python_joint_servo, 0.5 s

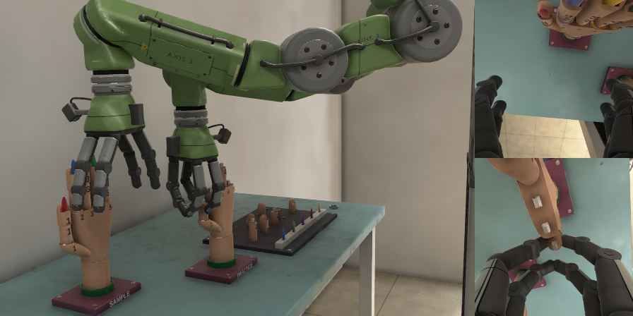R joints -54 17 43 39 137 123 32, 391 225 946, 1 0 -100, -94 35 -1, 11, tips 18 -12 145, 18 15 145, -18 4 145, -18 -5 145. L joints 27 -24 88 45 126 139 -171, 437 382 1010, 0 0 -100, 0 -100 0, 126, tips 18 74 147, 18 -74 147, -18 -74 147, -18 74 147. Torso joints 809. Base. Camera -38 1029 1185, 39 -91 -16, -92 -39 -3
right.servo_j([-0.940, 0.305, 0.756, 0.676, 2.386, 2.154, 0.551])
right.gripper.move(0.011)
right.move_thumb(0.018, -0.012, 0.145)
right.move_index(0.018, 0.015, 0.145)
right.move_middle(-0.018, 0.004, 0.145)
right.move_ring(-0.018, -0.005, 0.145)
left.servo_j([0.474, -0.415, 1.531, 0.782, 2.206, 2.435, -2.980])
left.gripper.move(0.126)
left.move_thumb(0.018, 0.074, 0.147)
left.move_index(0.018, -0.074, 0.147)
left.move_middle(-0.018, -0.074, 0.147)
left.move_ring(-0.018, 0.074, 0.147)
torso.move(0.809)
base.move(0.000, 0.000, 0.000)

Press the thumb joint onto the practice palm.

right.servo_j([-0.943, 0.294, 0.768, 0.683, 2.380, 2.161, 0.542])
right.gripper.move(0.001)
right.move_thumb(0.018, 0.014, 0.130)
right.move_index(0.018, -0.025, 0.122)
right.move_middle(-0.018, -0.032, 0.118)
right.move_ring(-0.018, 0.030, 0.119)
left.servo_j([0.474, -0.424, 1.535, 0.787, 2.205, 2.435, -2.980])
